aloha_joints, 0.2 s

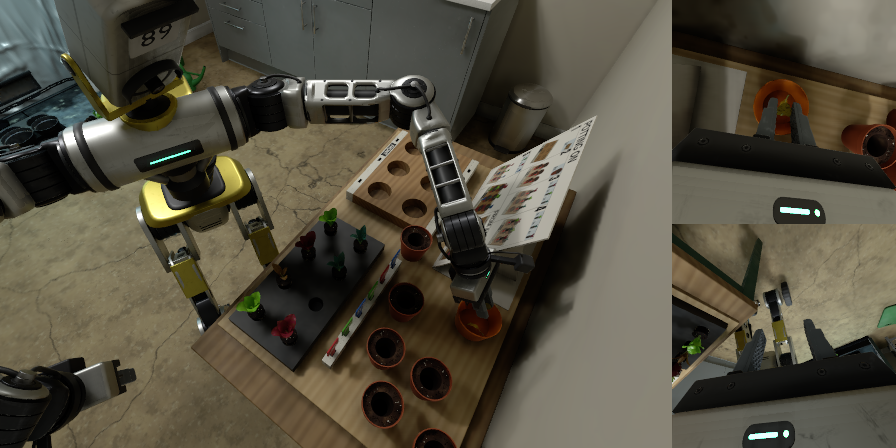R joints 118 42 -121 95 -56 91 47, 403 -220 174, -34 2 -94, -6 -100 0, 54. L joints 101 59 -114 81 -108 57 56, 581 440 104, 45 22 -86, 44 -90 0, 19. Torso joints 333. Base. Camera 669 50 748, -52 28 -81, 48 88 0
[1.756, 1.036, -1.990, 1.415, -1.881, 0.993, 0.985, 0.17, 2.056, 0.740, -2.114, 1.654, -0.970, 1.587, 0.817, 0.49, 0.333, 0.000, 0.000, 0.000]

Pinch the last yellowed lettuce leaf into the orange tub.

[1.706, 1.002, -2.041, 1.369, -1.892, 0.902, 1.016, 0.00, 2.055, 0.740, -2.114, 1.654, -0.971, 1.586, 0.817, 0.49, 0.334, 0.000, 0.000, 0.000]
